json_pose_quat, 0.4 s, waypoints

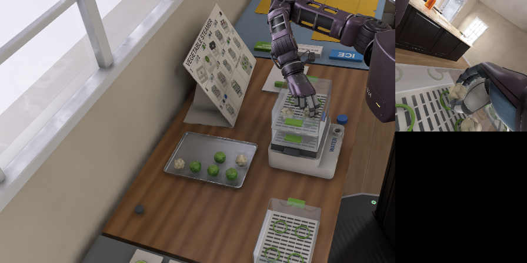R 328 20 206, -4 31 -95, -11 94 31, 33, tips 13 16 104, 21 62 105, 5 62 105, -9 36 47, -18 35 43. Base. Camera 672 945 1057, -1 -74 -67, -98 13 -13
{"arm": {"position": [0.328, 0.020, 0.206], "rotation": [0.011, 0.060, -0.986, -0.156], "gripper": 0.033, "thumb": [0.013, 0.016, 0.104], "index": [0.021, 0.062, 0.105], "middle": [0.005, 0.062, 0.105], "ring": [-0.009, 0.036, 0.047], "little": [-0.018, 0.035, 0.043]}, "base": [0.000, 0.000, 0.000]}

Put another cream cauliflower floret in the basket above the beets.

{"arm": {"position": [0.329, 0.019, 0.193], "gripper": 0.018, "thumb": [0.013, 0.027, 0.102], "index": [0.020, 0.056, 0.104], "middle": [0.005, 0.056, 0.104], "little": [-0.018, 0.035, 0.042]}}
